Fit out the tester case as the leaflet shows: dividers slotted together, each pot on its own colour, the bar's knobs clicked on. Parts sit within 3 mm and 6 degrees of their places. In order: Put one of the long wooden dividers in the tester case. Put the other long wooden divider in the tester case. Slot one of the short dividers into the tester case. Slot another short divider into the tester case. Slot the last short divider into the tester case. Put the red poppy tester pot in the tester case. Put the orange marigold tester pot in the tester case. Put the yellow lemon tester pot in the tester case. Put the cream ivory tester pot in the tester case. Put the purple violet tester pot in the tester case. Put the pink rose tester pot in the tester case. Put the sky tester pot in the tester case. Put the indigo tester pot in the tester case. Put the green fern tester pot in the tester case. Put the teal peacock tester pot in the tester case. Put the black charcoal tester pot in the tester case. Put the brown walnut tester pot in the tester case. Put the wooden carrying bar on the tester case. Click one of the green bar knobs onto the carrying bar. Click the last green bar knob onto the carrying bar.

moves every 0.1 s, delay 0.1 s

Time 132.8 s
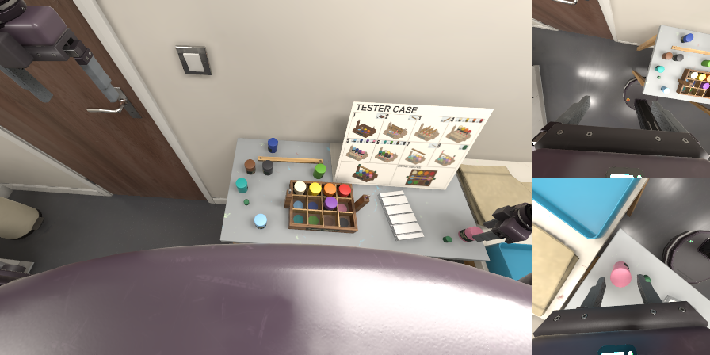C562 R670669290500600500421500438056e632552243 L417568324500600500600500501110e396493251 E500562

R498513499
R499506498
hold
hold
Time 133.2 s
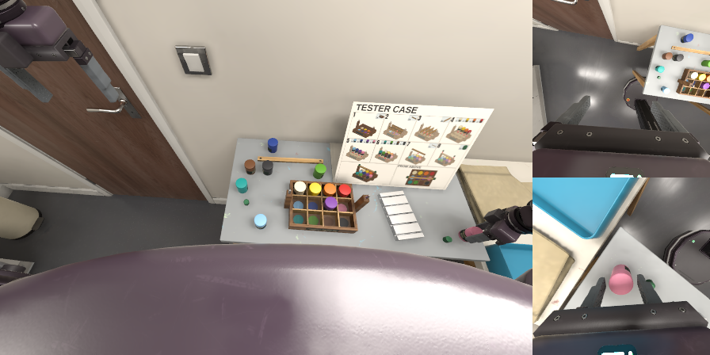C562 R670674290500600500421500438056e631555246 L417568324500600500600500501110e396493251 E500562

hold
R499499500500500500460
R499499500500500500460
R499499499500500500460
hold
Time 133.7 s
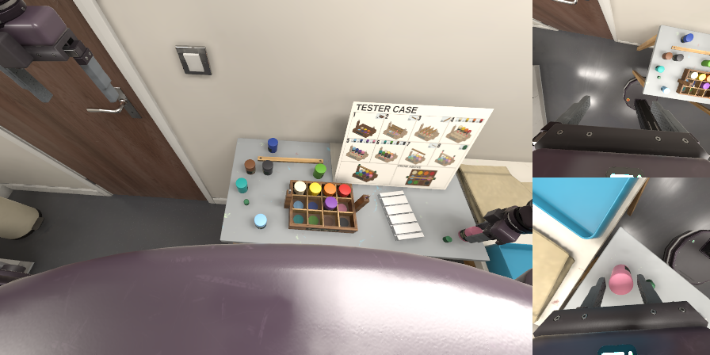C562 R670674290500600500421500438056e631555247 L417568324500600500600500501110e396493251 E500562

R499499498500500500460
R499499499500500500490
R499497499500500500490
R498487499500500500490
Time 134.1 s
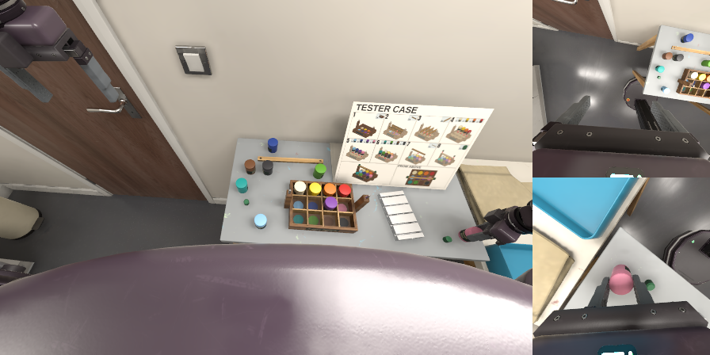C562 R670674290500600500421500438040e631555247 L417568324500600500600500501110e396493251 E500562

R495475500
R484466501
R471464501500499500500
R459471502e499494472 Le501500503
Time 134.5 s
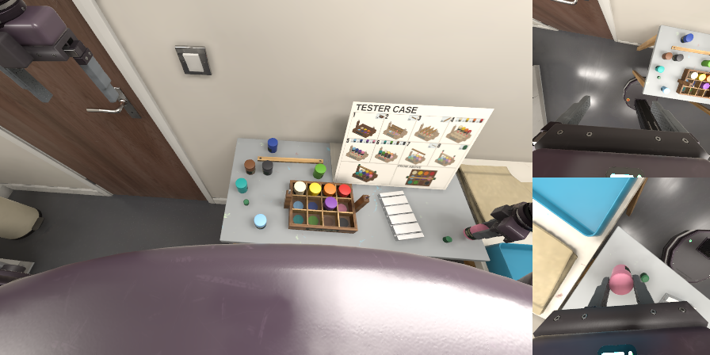C562 R666665290500600500421500438040e632551239 L417568324500600500600500501110e396493251 E500562

R451479503500499500500
R449483504500498501500
R449485503500498501500
R448485504
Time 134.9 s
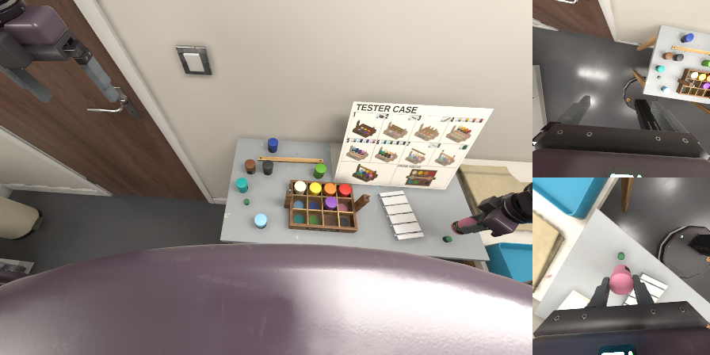C562 R647654292500600500423500436040e632549229 L417568325500600500600500501110e396493252 E500562

R448484503500499500500
R448484503500498500500
R448484503500498501500e502503506
R448484504500498501500e502505512
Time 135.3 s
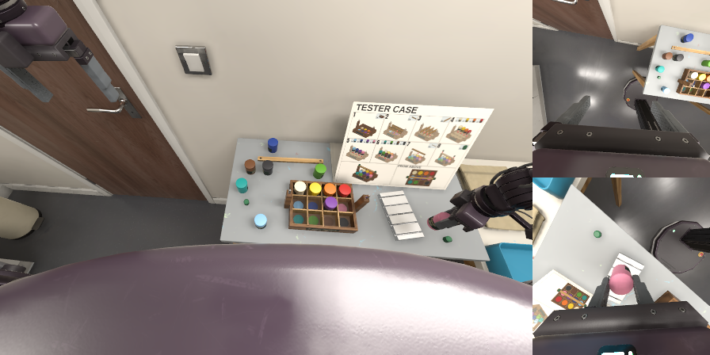C562 R624648294501600501424501435040e631548226 L417568324500600500600500501110e396493251 E500562

R449485506e502504519
R450485510500499501500
R451484513500498501500
R452484517499498500500
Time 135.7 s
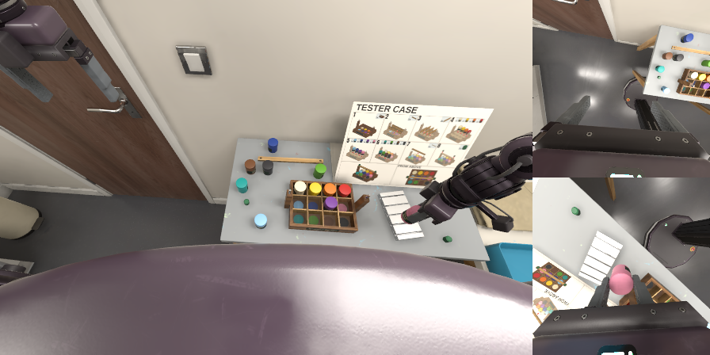C562 R602641297500600501426500433040e632549233 L417568325500600500600500501110e397493252 E500562

R453485521499498500500
R454489525500498500500
R457496526e488500555
R464513522500499500500
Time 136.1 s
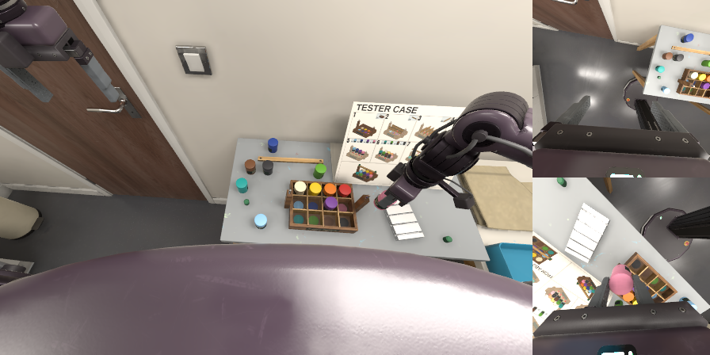C562 R581635306500600500428500431040e630551255 L417568324500600500600500501110e397493251 E500562

R473531516
R485544507
R496545501501500501500
R501535498
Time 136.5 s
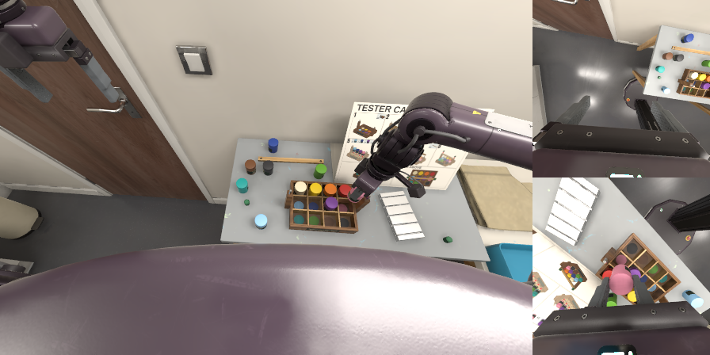C562 R569647313500600499428500430040e624554272 L417568324500600500600500501110e397493250 E500562

R502523498
R501512499
R500504499
R500501499
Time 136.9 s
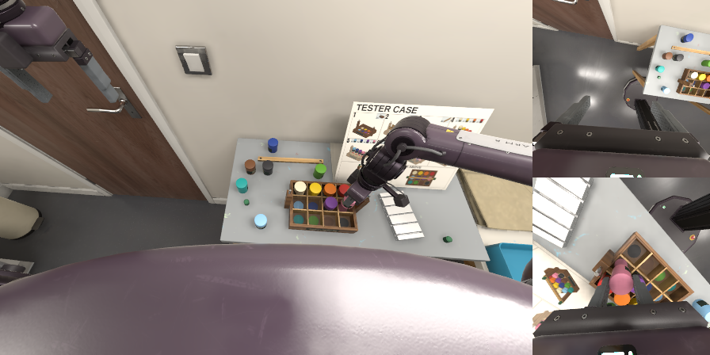C562 R569659313500600500428500430040e623559273 L417568324500600500600500501110e396493251 E500562

hold
hold
hold
hold
hold
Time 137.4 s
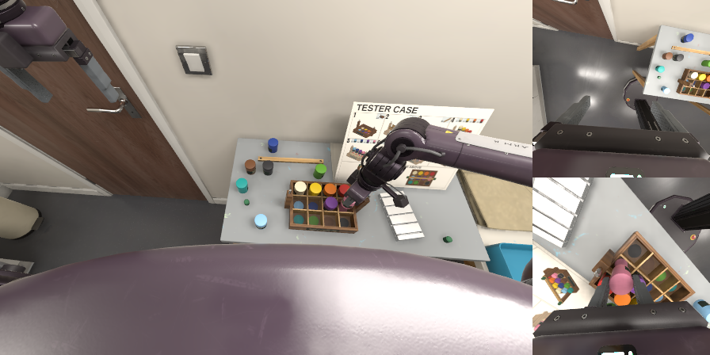C562 R569659313500600500428500430040e623559273 L417568324500600500600500501110e397493251 E500562

R501499499
hold
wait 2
R499508499
R499518498
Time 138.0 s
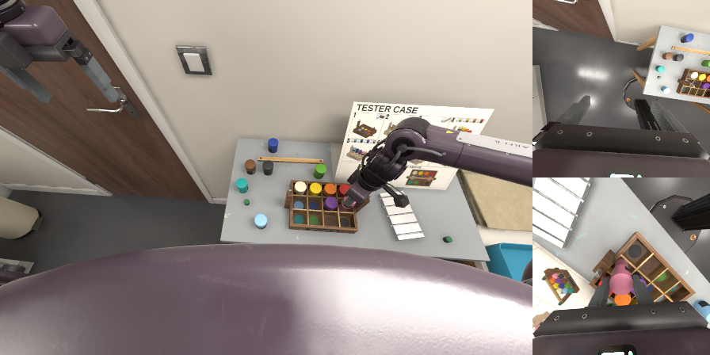C562 R569659313500600500428500430040e623559273 L417568324500600500600500501110e397493251 E500562

R500523498500499500500e494507508
R500522499e494506508
R500517500
R500512499
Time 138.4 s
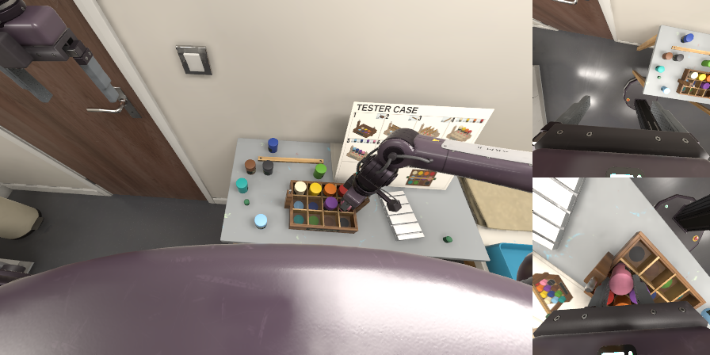C562 R569669313500600500429500430040e621562275 L417568324500600500600500501110e397493251 E500562

R500505498
hold
hold
hold
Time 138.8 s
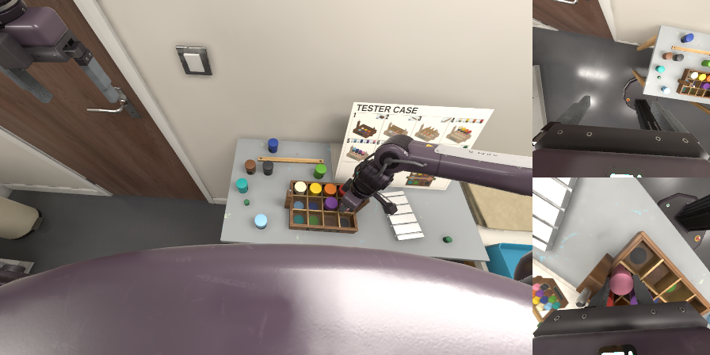C562 R569672313500600500429500430040e620563276 L417568324500600500600500501110e397493251 E500562

R500500500500500500516
hold
hold
hold
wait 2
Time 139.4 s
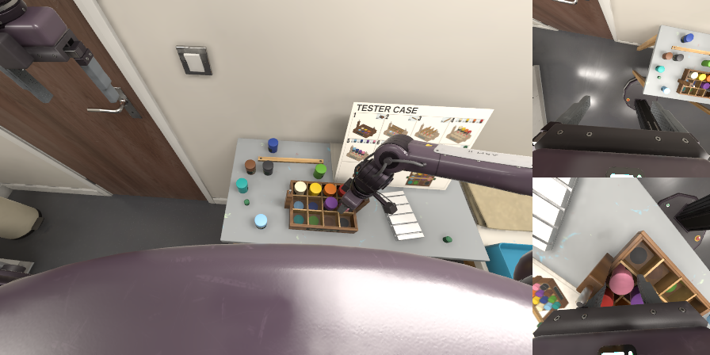C562 R569672313500600500429500430056e620563276 L417568324500600500600500501110e397493251 E500562

R499497498
R499487498
R499476499
R494469498500498500500
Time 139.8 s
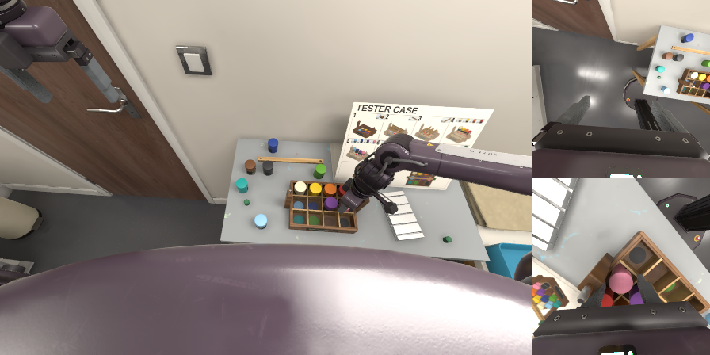C562 R569670313500600500429500430056e621562275 L417568324500600500600500501110e397493251 E500562

R489466497500495499500
R485474496500490499500
R483485496500484500500
R481492496500482500500e491497515
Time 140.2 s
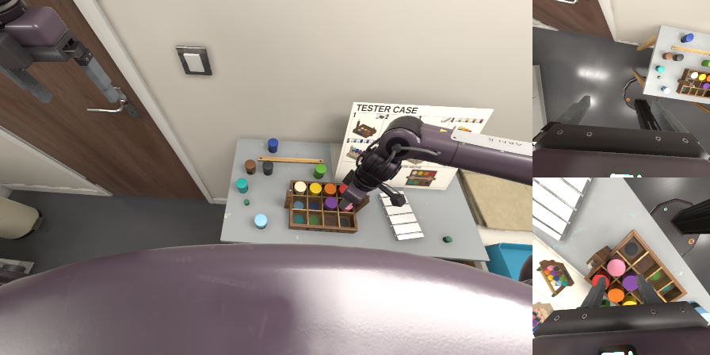C562 R565657313500600501435501424056e621559276 L417568324500600500600500501110e396493251 E500562

R479494495500482500500
R478494495500482500500
R477495494500482500500
R477495495500483500500
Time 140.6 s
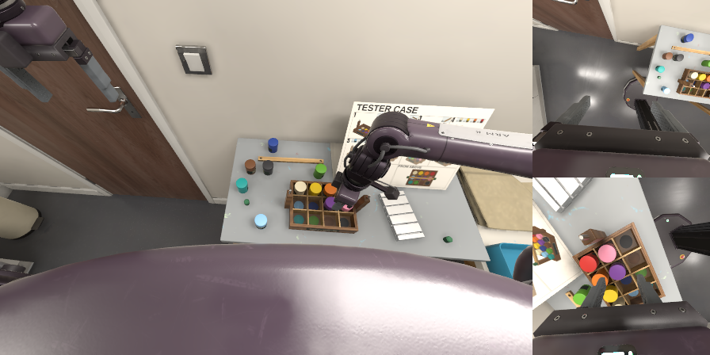C562 R556653311500600500459500409056e618558282 L417568324500600500600500501110e397493251 E500562

R478495495500483500500
R477495495500482500500e483494520
R477495495500482500500e480489522
R478495495500483500500e481493519
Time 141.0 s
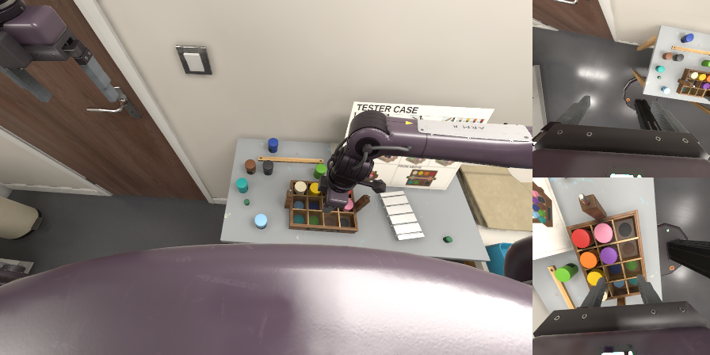C562 R545652309500600500485500401056e611557289 L417568324500600500600500501110e397493251 E500562

R477495494500483500500e482497517
R477495494500482500500e479493518
R478495495500482500500e478489518
R478495495500482500500e478492516
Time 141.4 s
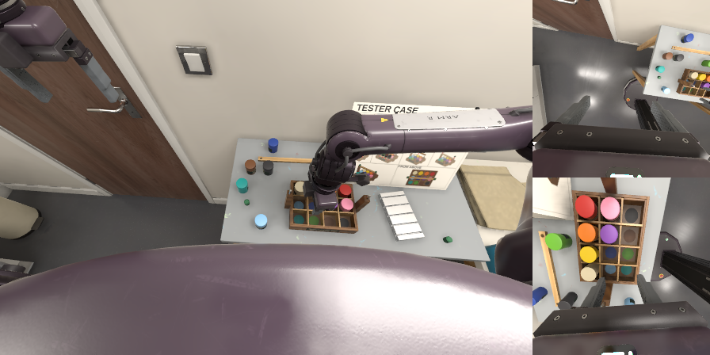C562 R535650307500600500513500401056e603554297 L417568324500600500600500501110e397493251 E500562

R478495495500482500500e478496514
R478495495500483500500e478497513
R478495495500483500500e478498512
R477494495500482500500e477495512
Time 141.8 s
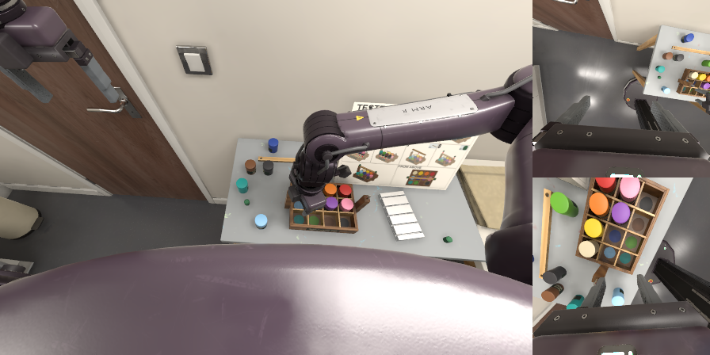C562 R525648305501600500539500408056e593551304 L417568324500600500600500501110e397493251 E500562

R477495494500482500500e475491512
R478495495500482500500e474485510
R478495495500482500500e474488509
R480497495500483500500e477494506 Le503499503
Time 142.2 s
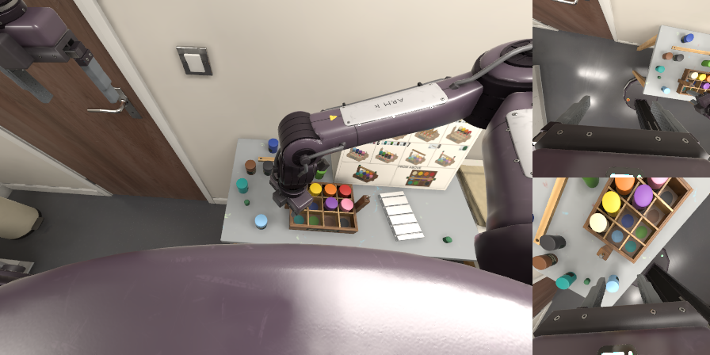C562 R515646303501600500564500423056e581547309 L417568324500600500600500501110e397493251 E500562

R481498495500483501500
R483500495500482500500
R484501496500482500500
R485504496500483500500
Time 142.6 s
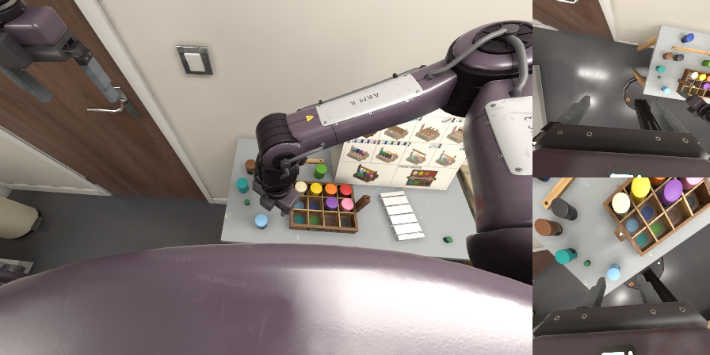C562 R506645301501600500582500443056e571545311 L417568324500600500600500501110e397493251 E500562

R486509496500484500500
R486523496500490501500
R486535496500497501500e484528501
R493531498
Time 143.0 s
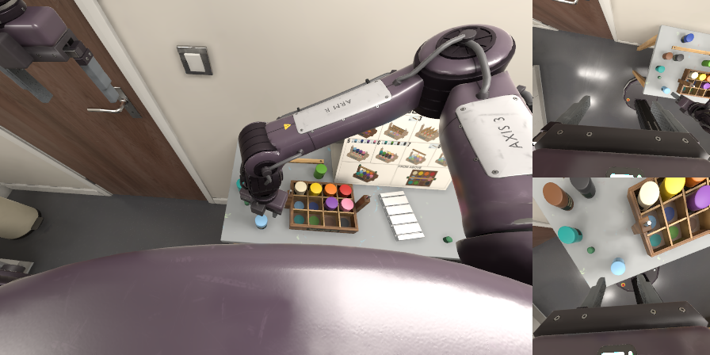C562 R499651300500600500593500463056e563549313 L417568324500600500600500501110e398493251 E500562

R498520499
R501510499
R501504498
hold
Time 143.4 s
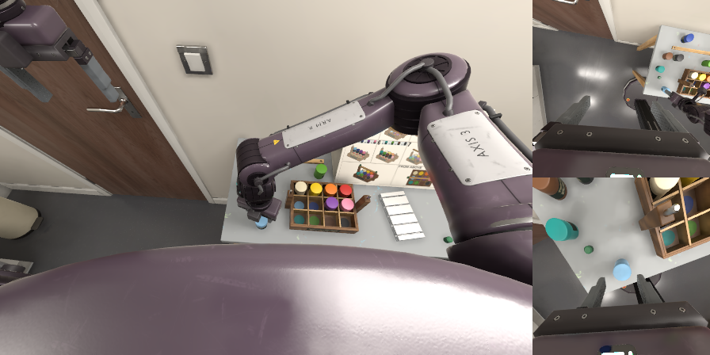C562 R496661299501600500593499463056e560556312 L418568324500600500600500501110e398493250 E500562

R501500499
hold
hold
hold
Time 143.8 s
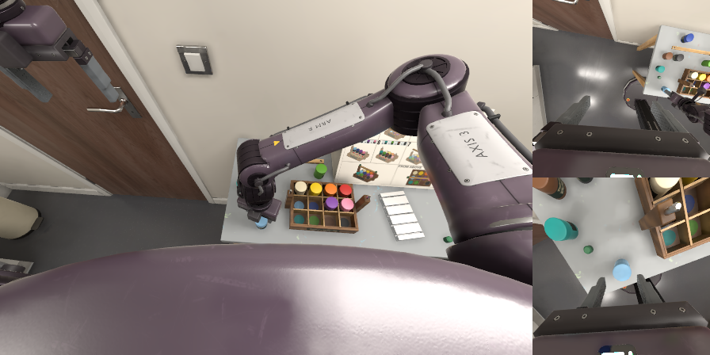C562 R496661299500600500593500463056e560556312 L418568324500600500600500501110e398493251 E500562

hold
hold
R502499499
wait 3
R501508499
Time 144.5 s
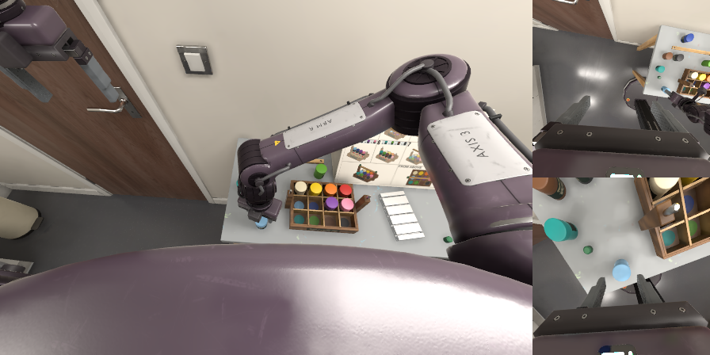C562 R497661299500600500593500463056e560556312 L418568324500600500600500501110e398493251 E500562

R501516498
R502521498
R501522499
R501519499
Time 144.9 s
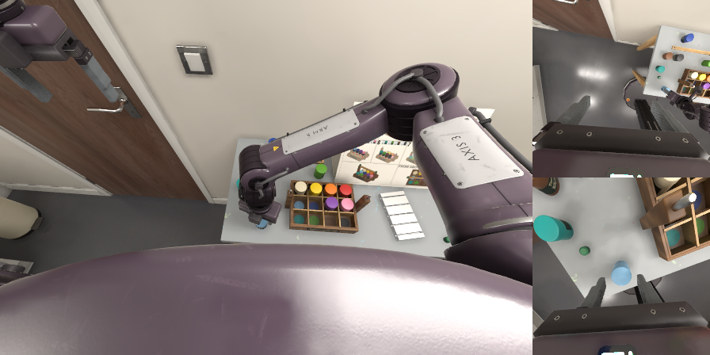C562 R497667299500600500593500463056e559560312 L418568324500600500600500501110e398493251 E500562

R501514498
R501507498
R501501499
hold
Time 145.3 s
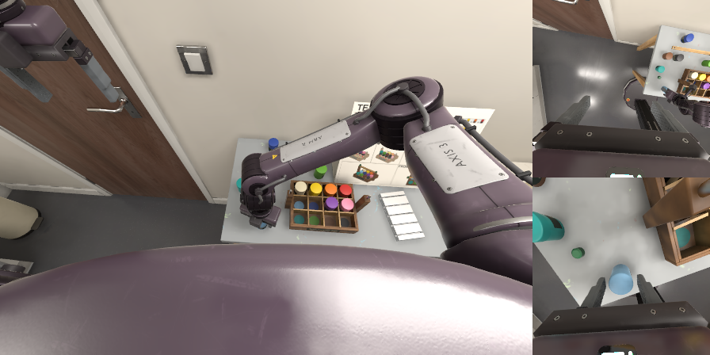C562 R497674299500600500593500463056e558564311 L418568324500600500600500501110e398493250 E500562

hold
R501499499500500500460
R501499499500500500460
R501500499500500500460
hold
R501499499500500500460
R501499499500500500490
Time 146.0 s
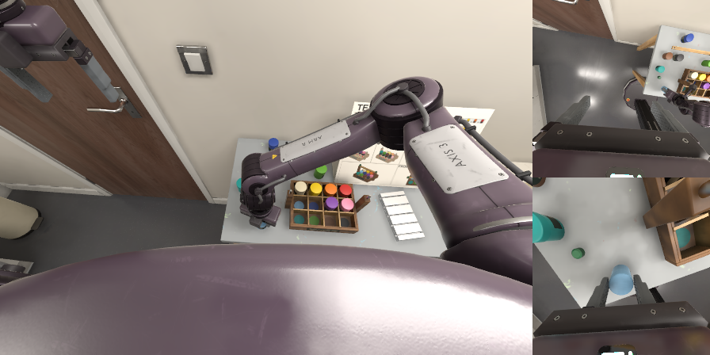C562 R497674299500600500593500463041e558564311 L418568324500600500600500501110e398493250 E500562

R501493499500500501490
R502482499500500501490
R506473500501498500500
R511469500500494500500
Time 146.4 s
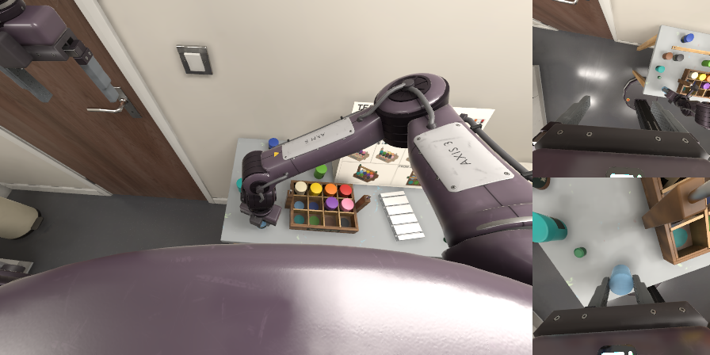C562 R497670299500600500593500463040e559562311 L418568324500600500600500501110e398493250 E500562

R516471499500489500500e516474502
R519478499500485500500
R521484500500483499500
R522486500500483500500
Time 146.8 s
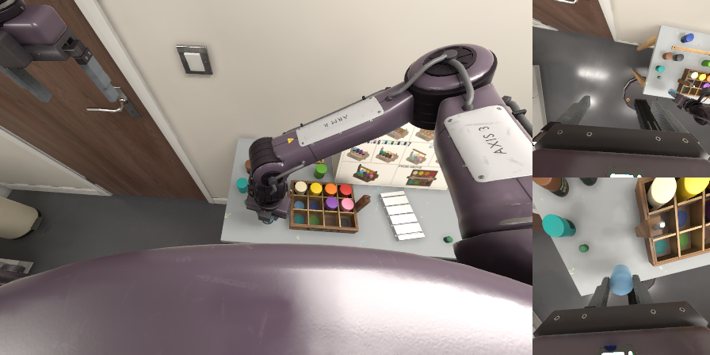C562 R503658299500600500597500478040e566552312 L418568324500600500600500501110e398493250 E500562

R524486500500482500500
R525487500500482500500
R524487500500482500500
R524487500500482500500
